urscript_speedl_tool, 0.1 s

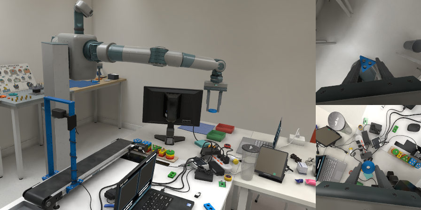R 347 413 1470, 0 100 0, -99 0 14, 50. L -556 452 2378, 0 100 -1, 96 0 29, 57. Base. Camera 732, 1 26 96, 100 -5 0

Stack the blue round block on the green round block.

speedl(in_tool([0.000, 0.000, 0.000, 0.00, 0.00, 0.00]), a=5) # right
rq_move(175) # right
speedl(in_tool([0.000, 0.000, 0.000, 0.00, 0.00, 0.00]), a=5) # left
rq_move(162) # left
set_base([-0.284, -0.132, -0.09])
